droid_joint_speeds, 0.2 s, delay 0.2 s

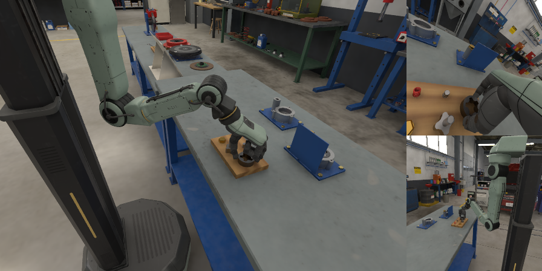R joints 39 -5 122 5 -79 -7, 444 -252 44, 0 0 -100, 85 -53 0, 32, tips 20 20 149, 19 90 150, 8 53 77, -14 50 69. Torso joints 731. Base. Camera 112 -688 518, 30 75 -60, 93 -36 1

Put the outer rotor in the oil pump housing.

[0.00, 0.04, 0.10, 0.00, -0.14, 0.01, 0.85, 0.000, 0.008, 0.000, 0.000, -0.005, 0.000, 0.000, 0.000, 0.000, 0.000, 0.000, 0.000, 0.000, 0.000, 0.000, 0.00]
